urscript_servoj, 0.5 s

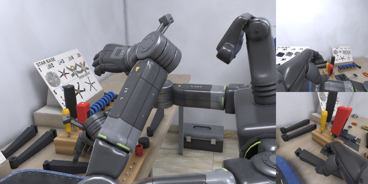R joints 101 8 -95 74 46 -95 143, 677 -40 67, 44 18 -88, 38 -92 0, 49, tips 15 15 125, 21 79 125, 4 79 125, -12 80 122, -27 81 109. L joints 99 25 -31 124 55 -95 88, 460 21 423, 32 -72 -61, -92 -7 -39, 49, tips 15 -15 124, 21 -79 126, 4 -79 125, -12 -79 122, -27 -81 109. Torso joints 156. Base. Camera 181 683 591, 30 -90 -32, -95 -30 -4
servoj([1.7682, 0.1457, -1.6535, 1.2961, 0.8090, -1.6514, 2.4980]) # right
rq_move(125) # right
set_thumb([0.015, 0.015, 0.125]) # right
set_index([0.021, 0.079, 0.125]) # right
set_middle([0.004, 0.079, 0.125]) # right
set_ring([-0.012, 0.080, 0.122]) # right
set_little([-0.027, 0.081, 0.109]) # right
servoj([1.7282, 0.4319, -0.5484, 2.1580, 0.9601, -1.6522, 1.5396]) # left
rq_move(125) # left
set_thumb([0.015, -0.015, 0.124]) # left
set_index([0.021, -0.079, 0.126]) # left
set_middle([0.004, -0.079, 0.125]) # left
set_ring([-0.012, -0.079, 0.122]) # left
set_little([-0.027, -0.081, 0.109]) # left
set_torso([0.156])
set_base([0.000, 0.000, 0.0000])

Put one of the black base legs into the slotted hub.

servoj([1.7101, 0.1358, -1.6935, 1.2716, 0.7731, -1.6028, 2.5340]) # right
rq_move(126) # right
set_ring([-0.012, 0.079, 0.122]) # right
servoj([1.7243, 0.4331, -0.5492, 2.1595, 0.9588, -1.6504, 1.5396]) # left
